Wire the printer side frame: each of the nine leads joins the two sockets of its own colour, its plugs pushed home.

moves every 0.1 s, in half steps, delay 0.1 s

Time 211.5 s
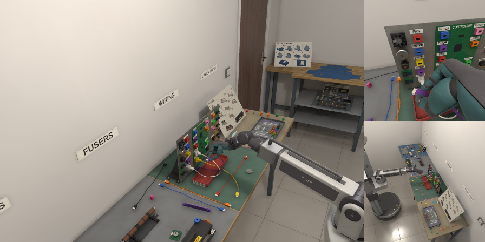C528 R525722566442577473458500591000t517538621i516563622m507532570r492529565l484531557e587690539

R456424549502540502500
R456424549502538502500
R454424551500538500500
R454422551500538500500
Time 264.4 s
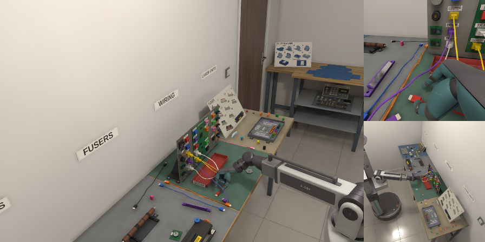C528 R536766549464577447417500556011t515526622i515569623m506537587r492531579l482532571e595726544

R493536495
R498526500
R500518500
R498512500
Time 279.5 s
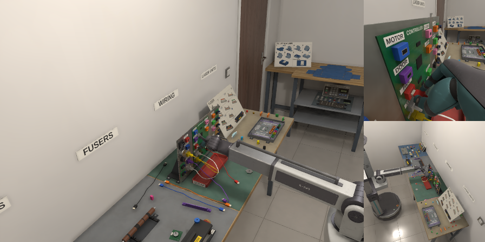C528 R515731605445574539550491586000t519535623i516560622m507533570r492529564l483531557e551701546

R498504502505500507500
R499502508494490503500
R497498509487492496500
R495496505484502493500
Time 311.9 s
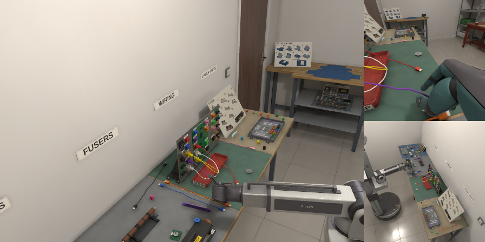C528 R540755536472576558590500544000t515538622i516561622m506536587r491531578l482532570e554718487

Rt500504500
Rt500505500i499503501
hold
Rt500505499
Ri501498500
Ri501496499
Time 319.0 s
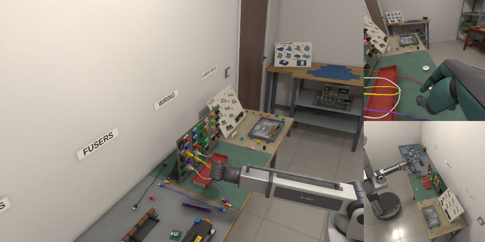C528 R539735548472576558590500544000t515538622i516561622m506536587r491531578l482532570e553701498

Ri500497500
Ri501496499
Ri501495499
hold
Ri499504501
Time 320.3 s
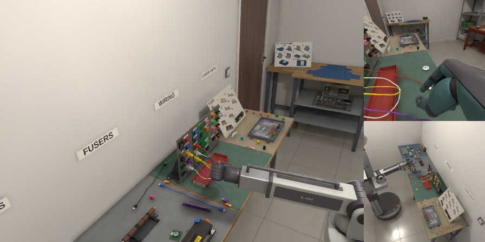C528 R539735548472576558590500544000t515535622i516561622m506536587r491531578l482532570e553701498

hold
hold
Rt500499500
hold
hold
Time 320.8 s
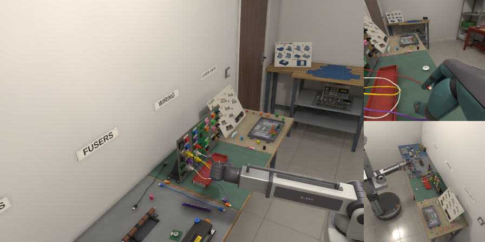C528 R539735548472576558590500544010t515526622i515568623m506536587r491531578l482532570e553701498

hold
R497508494503496491500
R496516487505490481500
R494520481506486475500
R494524479507486472500
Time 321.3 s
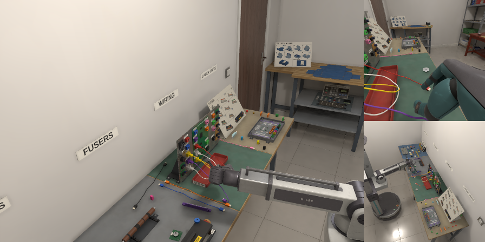C528 R538737546476577559587490548010t515526622i515568623m506536587r491531578l482532570e552704495

R494526477507486472500
R494526477507484470500
R494524477507484470500
R496526476507484472500
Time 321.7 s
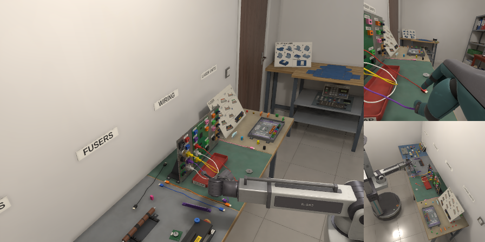C528 R538742541487578561577469556010t515526622i515568623m506536587r491531578l482532570e550712489

R496528476507484472500
R496532480508486474500
R502534489505492483500
R508534499503496491500
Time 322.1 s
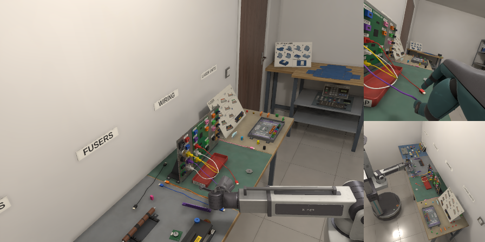C528 R538750536496576564562451562010t515526622i515568623m506536587r491531578l482532570e550724481

R509532506
R510528508
R509522506
R509516504
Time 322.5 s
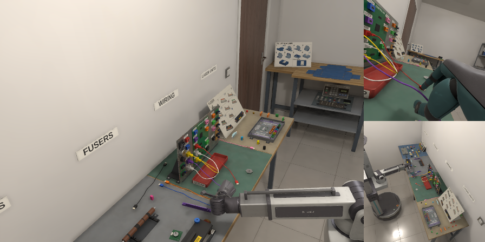C528 R540756537496576565561450562010t515526622i515568623m506536587r491531578l482532570e552729482

R505510503
hold
hold
Rt500504500i500495499
Rt500505500i500494499
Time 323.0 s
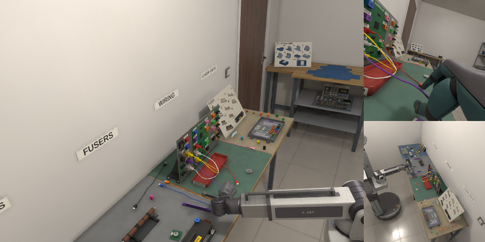C528 R541757537496576565561451562010t515526622i515568623m506536587r491531578l482532570e553730482

Rt500505500i500496499
Rt500504500i500501500
Rt500504500
Rt500504500i500502501
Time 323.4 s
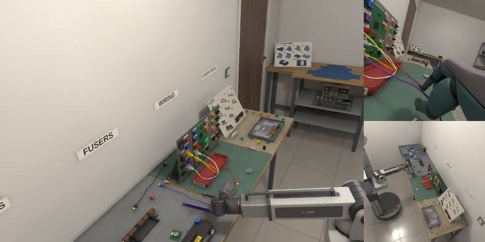C528 R541757537496576565561451562002t515532622i516564622m506536587r491531578l482532570e553730482

Rt500504500i500506501
Rt500504500
Rt500502500i500502500
Rt501512495i501484497m500500498r500500498l501500499
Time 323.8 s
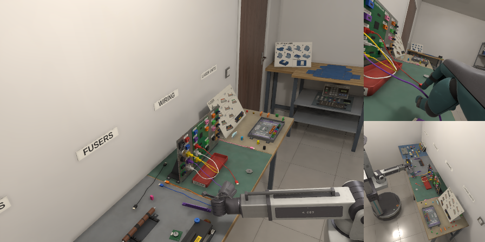C528 R541757537496576565561451562001t515537622i516569623m506536587r491531578l482532570e553730482

Rt499500500i500497500m500501500r500500499l501500500
Rt500500501i500498500
Rt499497502i500502500m500500501
Ri501496500
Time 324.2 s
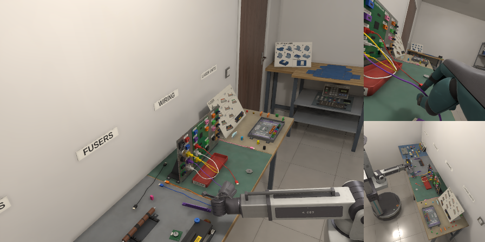C528 R541757537496576565561451562000t515539622i516563622m506537586r491531578l482532570e553730482

Ri500498500
Ri500502500
Ri499500500
Ri500498500
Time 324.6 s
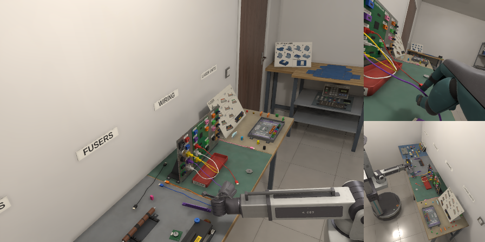C528 R541757537496576565561451562000t515538622i516561622m506537587r491531578l482532570e553730482

Ri500501500
Ri500499500
Ri501497500
Rt501512495i502487497m500499499r500500499
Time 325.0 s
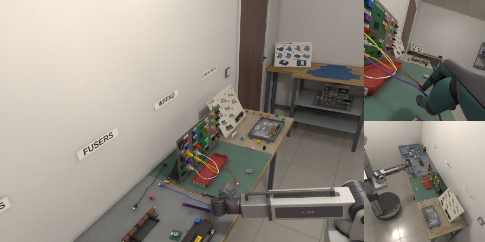C528 R541757537496576565561451562000t515538622i516561622m506537587r491531578l482532570e553730482

Rt505531483i506469487m500498496r500499496l501500497
Rt500499500i499500500m500499500r501500500l500501501
Rt499496502i499504501m500500501r500500501
Ri499505501
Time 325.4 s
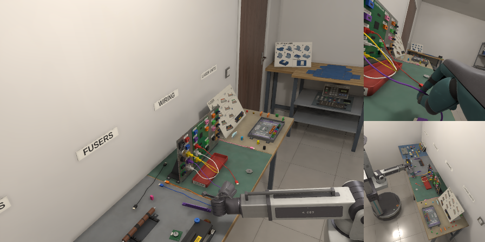C528 R541757537496576565561451562000t516541621i517554620m506537586r492531577l482532569e553730482

R501494504
R501482506i500501500
R501472508r500500499
R500468510
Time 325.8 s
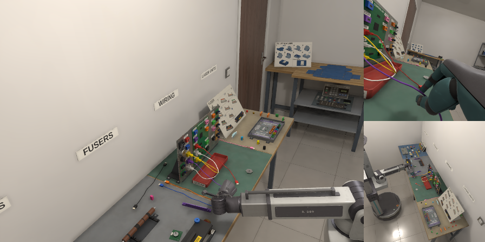C528 R541754538496576565561451562000t515538623i517557621m506537587r491531579l482533570e553727483

R500466512t500506498
R503464516t503521490i503484494m500498497r500499497l501499498
R504464522t506537477i507467483m500498496r500499496l501499496
R505466530t509544464i510457469m500498496r500499496l502499496
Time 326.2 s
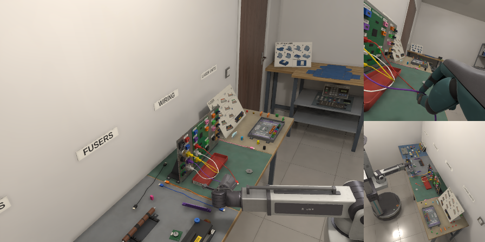C528 R541746541496576564561451562000t516543620i518553620m506537586r491531577l482532568e554721485

R506468533t508542468i509460472m500498496r500499496l502499496
R506468535t507538473i508465477m500498496r500499496l502500496
R506472531t505532480i506471484m500498496r500499496l501499496
R505478526t503526487i504478490m501498496r500499496l501499496
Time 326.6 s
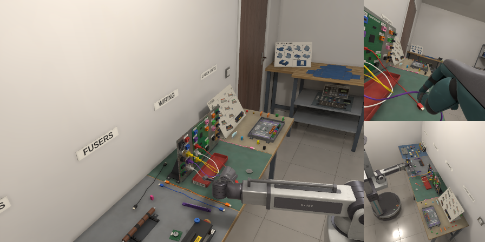C528 R543739548496576564561451562000t515543621i517553620m506536583r491530572l484531563e555715491

R503488516t502518492i502486494m501498496r500499496l500499496
Rt502514495i502490497m501498496r500499496
R498500502t501512496i501493497r500499496l500500498
Rt501509497i501495498m500499496r500500496l500501498
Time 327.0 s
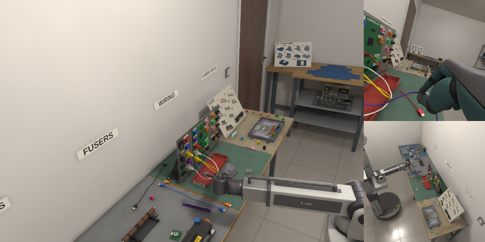C528 R543737550496576565561451562000t515542622i517554621m507536582r492528568l483530559e555714492

Rt501509498i501496499l500501500
Rt501507498i501497499m500499496r500501499l500501503
Rt500506498i500498499m500498497r500501501l500500505
Rt500505499i500498500m500498499r500501503l500500506
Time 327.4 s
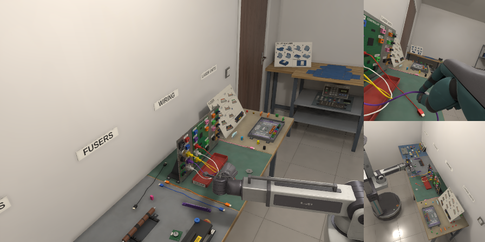C528 R543737550496576565561451562000t515542622i517555621m506536580r492529567l483531559e555714492

Ri500499500m500498500r500501503l500500505
Rt500504499m500499501r500501503l500501505
Rm500499502r500500503l500501504
Rl500501504
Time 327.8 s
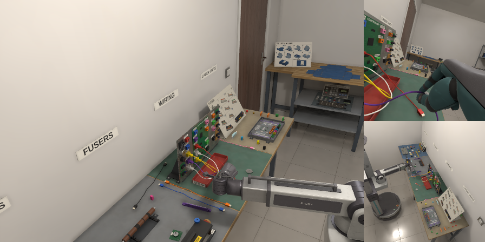C528 R543737550496576565561451562000t515542623i517556621m506535581r492530573l482531565e555714492

Ri500499500m500500502r500500502
Rm500500502
hold
R499504496t500504499m500500502l500500502
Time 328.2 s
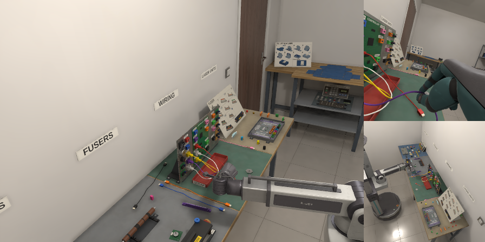C528 R543737550496576565561451562000t515541623i517556621m506536582r492530575l482532567e555714492

R502512487500502500500r499500500
R504522477m500500502
R503530469500504500500
R502534475498506500500
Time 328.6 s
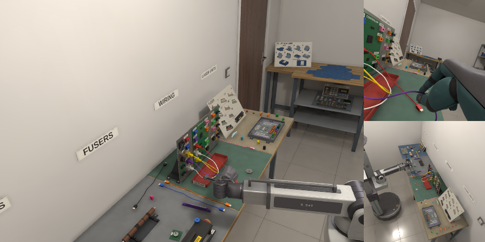C528 R544742545497576565562450561000t515541623i517556621m506536583r491530575l482531568e555718488

R499536496498506500500
R497532517500506498500
R494524532500506500500
R491518538498508500500
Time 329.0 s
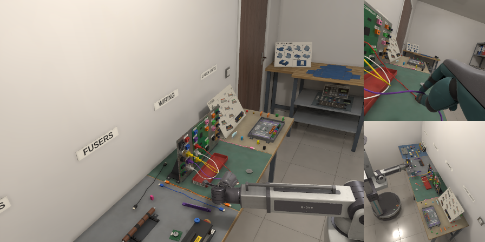C528 R544748546500576565565450558000t515541623i517556621m506536583r491530576l482531568e553722489

R491518540498508500500
R493518538498508502500r500501500
R493520538497508505500
R493522538495508507500
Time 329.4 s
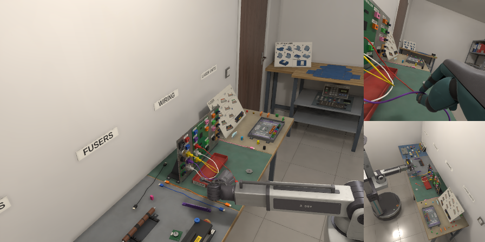C528 R542752555503577563569453554000t515541623i517556621m506536583r491531576l482531568e548726499

R494524536494508509500
R496524533494510511500
R496526533494510511500
R495530531494508511500
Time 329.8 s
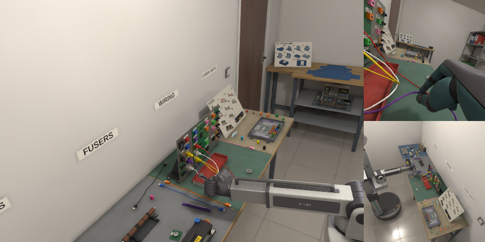C528 R541758562501580560577461551000t515541623i517556621m506536583r491531576l482531568e545727507

R495530531494506511500
R495528527494504509500
R498522521495504507500
R498514513497502505500
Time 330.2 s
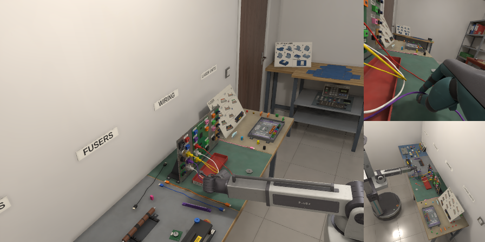C528 R540764567498582557581468549000t515541623i517556621m506536583r491531576l482531568e544730514

Rm501499501
hold
hold
Rm500499501
hold
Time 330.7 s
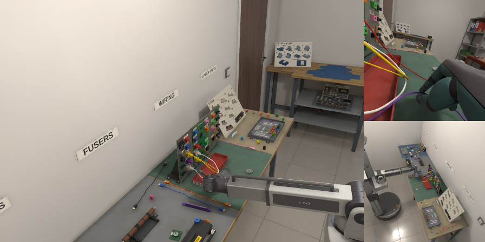C528 R540765568497583556581469549000t515541623i517556621m506536584r491531576l482531568e544730515

Rt499500499i499502501l501501501
Rt500492499i499508501m500500501r500500501l501501502
Rt500487499i498512502m500500502r500500502
Rt500488499
Rm500500502
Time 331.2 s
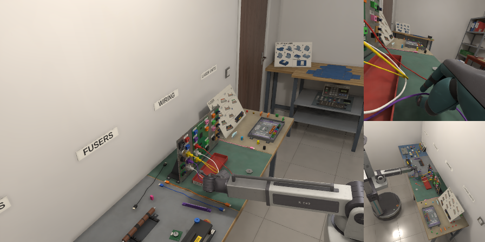C528 R540765568497583556581469549003t515532622i516565623m506536585r491531578l482532570e544730515

Ri500502500
hold
hold
hold
R498502502498502502500
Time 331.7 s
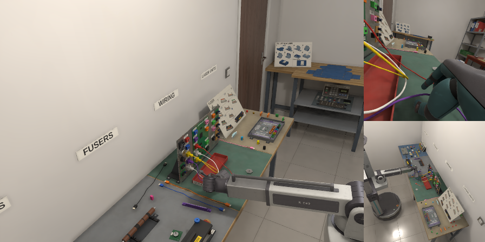C528 R540765568497583556581469549010t515527622i515568623m506536587r491531578l482532570e544730515

R496502501496502509500
R496498499491502518500
R501480496490500524500
R509460496492498526500
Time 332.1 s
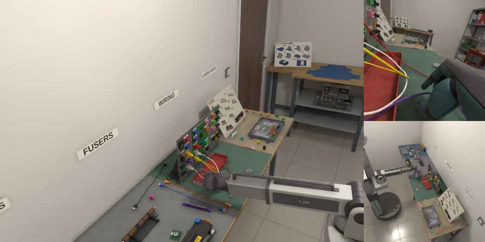C528 R539763567488585552585482550010t515527622i515568623m506536587r491531578l482532570e547725515

R511446496494494525500
R511440496494490523500
R510432498495482517500
R506422501498472511500
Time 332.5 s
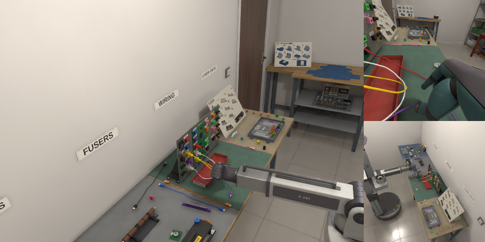C528 R541750566470583546582498557010t515527622i515568623m506536587r491531578l482532570e558711514

R505418503499466506500
R503418504501464504500
R503420504502464502500
R501420506502462502500
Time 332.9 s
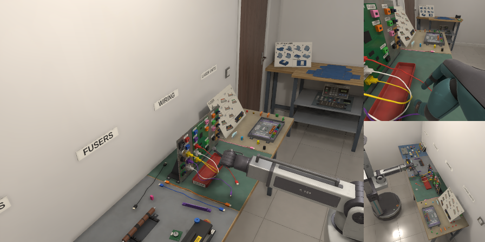C528 R541734566457582538567501574010t515527622i515568623m506536587r491531578l482532570e567700514

R501420506502462502500
R503420506502464502500
R503424504500464502500
R501430504500464502500
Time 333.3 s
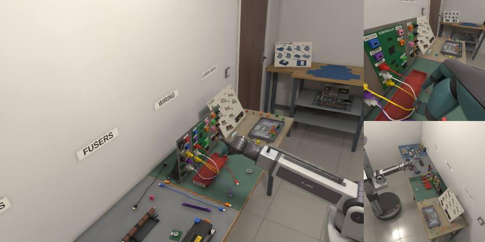C528 R542714566447582523541501591010t515527622i515568623m506536587r491531578l482532570e580682516

R503438504500464502500
R507444503500464502500
R508452501500464502500
R508460499502464502500
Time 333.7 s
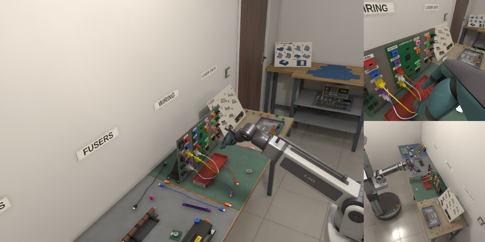C528 R543702566442581508515501599010t515527622i515568623m506536587r491531578l482532570e589673521

R510470498500462502500
R514476498500462502500
R516484497500464502500
R515490495498464502500
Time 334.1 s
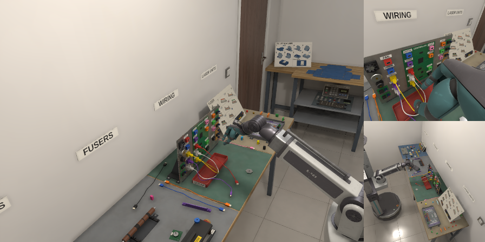C528 R546696565441580492487500599010t515527622i515568623m506536587r491531578l482532570e599669526

R515498493498462502500
R515504495500462502500
R513510496500462500500
R511516496498462500500
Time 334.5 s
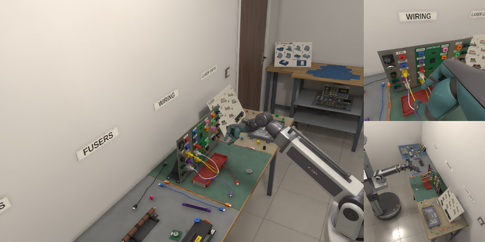C528 R549696563444580478463500593010t515527622i515568623m506536587r491531578l482532570e605669531

R509524496498462500500
R508530499498464500500
R506538499498464500500
R504544499498462502500
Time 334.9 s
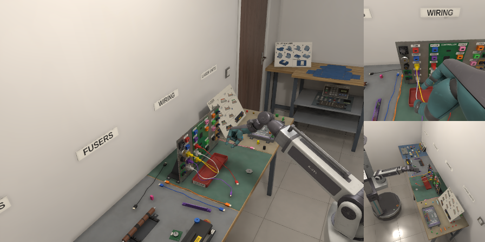C528 R552703561453579460436500577010t515527622i515568623m506536587r491531578l482532570e609674543

R502550502498462502500
R498554502498464500500
R496562503498464498500
R496568503500464498500
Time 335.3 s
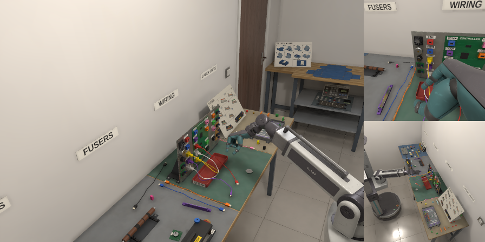C528 R553714561465578448417500556010t515527622i515568623m506536587r491531578l482532570e608684553

R496570503500464500500
R494570503498464500500
R494572503498464500500
R494572503498462500500
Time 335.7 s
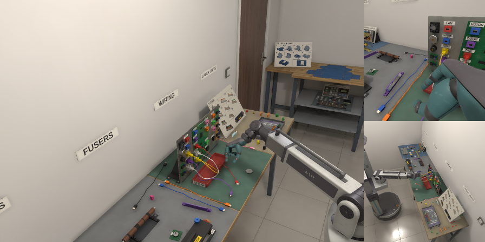C528 R552730561480577440405500531010t515527622i515568623m506536587r491531578l482532570e603697564

R494570503498464500500
R494566503500468498500
R496550501500474498500
R496530501500484500500
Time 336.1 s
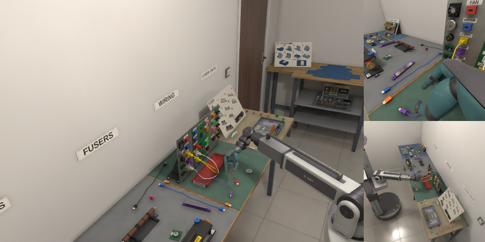C528 R552743561494577436400500509010t515527622i515568623m506536587r491531578l482532570e598706572

R498516500500492500500
hold
hold
hold
hold
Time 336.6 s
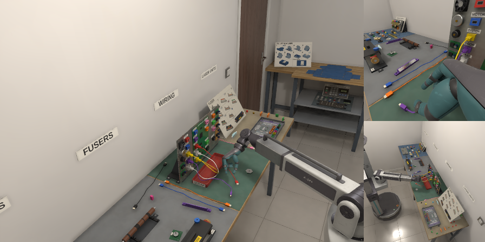C528 R552746561498577436400500504010t515527622i515568623m506536587r491531578l482532570e595710574

hold
R498500498
R495500497 B500499500
R495500495 B499497500
R495500495 B499496500
R495500493 B499495500
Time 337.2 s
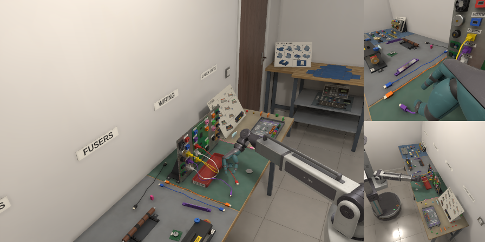C528 R552746561498577436400500504010t515527622i515568623m506536587r491531578l482532570e595710574

R490500490 B499494500
R490500488 B498493500
R490500488 B498492500
R489500486 B498491500
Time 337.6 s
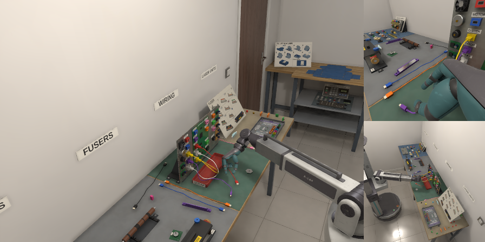C528 R552745561498577436400500504010t515527622i515568623m506536587r491531578l482532570e595710574

R487500484 B498490500
R487500482 B497489500
R486500480 B497489500
R484500479 B497488500
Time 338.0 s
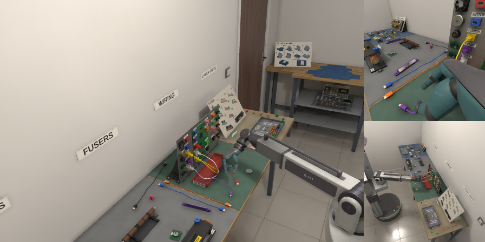C528 R552745561498577436400500504010t515527622i515568623m506536587r491531578l482532570e596710574

R482500479 B497487500
R484500479 B497486500
R484500477 B497485500
R481500475 B496485500
